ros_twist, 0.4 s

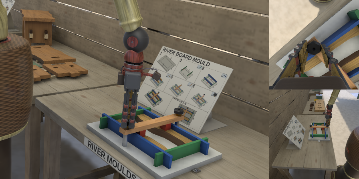R 330 -483 962, 1 0 -100, 65 76 0, 37. Base. Camera -473 -1311 1464, 67 67 -32, 73 -67 10

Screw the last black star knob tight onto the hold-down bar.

twist: {linear: {x: -0.001, y: 0.002, z: -0.001}, angular: {x: 0.01, y: 0.00, z: 0.93}}
gripper: {position: 0.048}
cmd_vel: {linear: {x: 0.000, y: 0.000}, angular: {z: 0.000}}
